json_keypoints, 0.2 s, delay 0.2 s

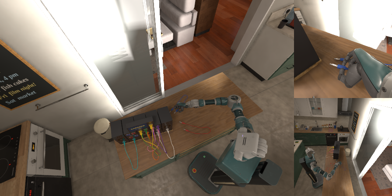R 624 -141 892, 9 57 -82, 99 -14 1, 2, tips 19 34 107, 19 57 109, 6 45 63, -10 43 56, -22 42 51. Base. Camera 279 407 2213, 45 -29 -84, -71 -69 -14
{"arm": {"points": [613.9, -209.6, 990.5, 613.5, -139.6, 892.4, 635.3, -142.6, 892.6], "thumb": [18.6, 33.6, 106.9], "index": [19.0, 56.5, 108.6], "middle": [6.3, 44.7, 62.8], "ring": [-9.8, 42.8, 55.5], "little": [-22.0, 41.9, 51.0]}, "base": [0.0, 0.0, 0.000]}

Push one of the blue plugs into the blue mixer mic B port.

{"arm": {"points": [597.7, -224.2, 1081.5, 605.8, -142.7, 993.2, 625.5, -146.5, 993.8], "thumb": [19.6, 49.4, 98.2], "index": [21.4, 41.6, 99.2], "middle": [6.3, 44.8, 62.8], "ring": [-10.0, 42.8, 55.6], "little": [-21.3, 41.0, 51.6]}, "base": [0.2, 0.0, 0.000]}
